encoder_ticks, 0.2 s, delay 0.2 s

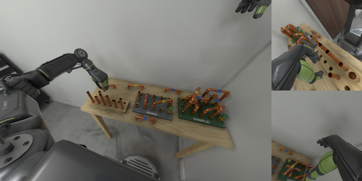R joints 129 26 -82 60 -94 99 -144, 551 -180 522, 0 0 -100, 100 -4 0, 96, tips 15 -12 123, 21 106 124, 4 106 125, -13 107 122, -28 104 102. L joints 71 69 -70 80 122 -91 -90, 427 374 122, -1 -4 -100, 17 98 -4, 31, tips 15 -24 124, 24 -69 125, 6 -70 125, -10 -41 66, -21 -39 60. Torso joints 457. Base. Camera 99 27 559, 64 22 -74, 32 -95 0
3511,2342,1115,2735,977,3176,408,96,15,-12,123,21,106,124,4,106,125,-13,107,122,-28,104,102,2851,2833,1257,2958,3434,1014,1027,31,15,-24,124,24,-69,125,6,-70,125,-10,-41,66,-21,-39,60,457,0,0,2048

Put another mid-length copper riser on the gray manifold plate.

3511,2343,1115,2735,977,3176,407,96,15,-12,123,21,106,124,4,106,125,-13,107,122,-28,104,102,2822,2854,1259,2916,3432,1001,961,31,15,-24,124,24,-69,125,6,-70,125,-10,-41,65,-21,-39,60,457,0,0,2048
